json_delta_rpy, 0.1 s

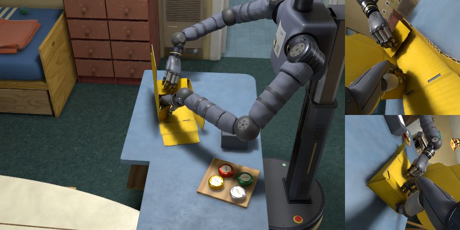R 578 -125 56, 40 15 -91, -18 98 8, 43, tips 16 22 124, 20 82 125, 4 78 125, -12 72 122, -28 74 110. L 580 65 24, 33 1 -94, -24 97 -7, 0, tips 20 -59 121, 19 -74 125, 3 -57 129, -11 -51 120, -24 -85 109. Base. Camera 505 1546 1236, 3 -77 -63, -100 -2 -2

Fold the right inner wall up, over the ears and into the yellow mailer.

{"right": {"grip": 0.29}, "left": {"position": {"x": -0.9, "y": 0.7, "z": -1.9}}}
